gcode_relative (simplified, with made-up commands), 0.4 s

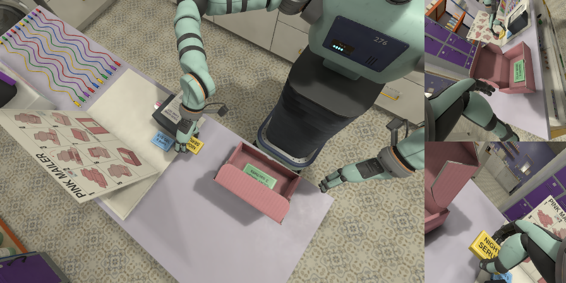R 604 -249 971, 1 1 -100, 100 3 1, 39, tips 13 12 105, 18 64 105, 3 64 105. L 470 150 1035, 12 16 -98, -76 65 2, 81, tips 13 11 103, 18 -89 104, 3 -90 105. Base. Camera 698 -23 1591, -21 -26 -94, -61 79 -9

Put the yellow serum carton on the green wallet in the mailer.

T1 G91 G1 X-58.8 Y78.9 Z4.4 A0.0 B0.3 C0.7 S24.5
T2 G91 G1 X-0.2 Y0.1 Z-0.2
